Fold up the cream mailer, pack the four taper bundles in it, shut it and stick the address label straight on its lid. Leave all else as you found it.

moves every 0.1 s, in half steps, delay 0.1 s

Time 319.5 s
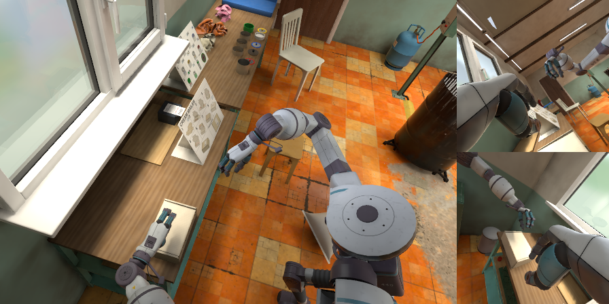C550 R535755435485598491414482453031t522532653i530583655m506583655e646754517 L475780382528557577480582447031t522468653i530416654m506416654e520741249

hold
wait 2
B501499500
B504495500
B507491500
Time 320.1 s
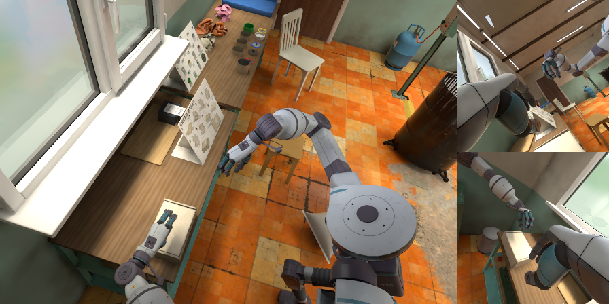C550 R535755435485598491414482453031t522532653i530583655m506583655e646754518 L475780382529557576479582447031t522468653i530416654m506416654e520741250

B511486500
R499502504500500500500 B514481500
B518477500
B521473500
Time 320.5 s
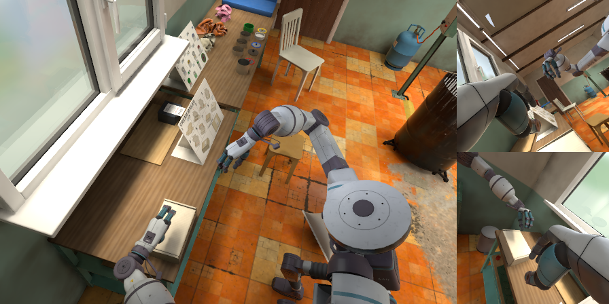C550 R532755442485598492414482453031t522532653i530583655m506583655e642754526 L472780389529557577479582447031t522468653i530416654m506416654e517741258

B524470500
B525467500
B527465500
B529463500
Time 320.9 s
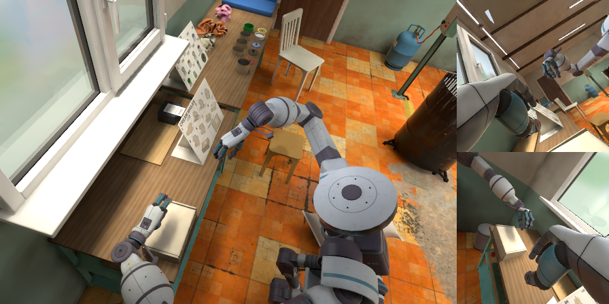C550 R526755457485598492414482453031t522532653i530583655m506583655e636754542 L466780404529557576479582447031t522468653i530416654m506416654e510741273

B531461500
B531460500
B532459500
B531460500
